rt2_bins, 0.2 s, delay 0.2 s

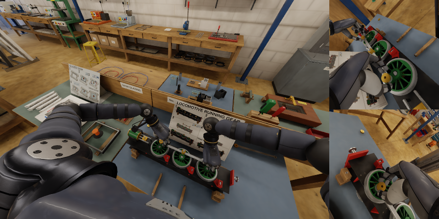R 383 -93 162, 1 0 -100, -86 -50 -1, 17, tips 14 29 124, 25 60 125, 6 61 125, -10 43 56, -22 42 51. L 375 185 160, 0 0 -100, 17 99 0, 34, tips 15 -22 125, 24 -70 125, 7 -71 125, -10 -41 61, -22 -41 55. Base. Camera 121 36 769, 60 30 -74, 45 -89 0

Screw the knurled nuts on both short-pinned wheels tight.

0 128 128 128 128 128 128 250 129 129 128 128 128 128 128 128 128 128 128 128 128 128 128 129 129 129 128 128 148 168 128 128 128 128 128 128 128 128 128 128 128 130 128 128 129 128 128 128
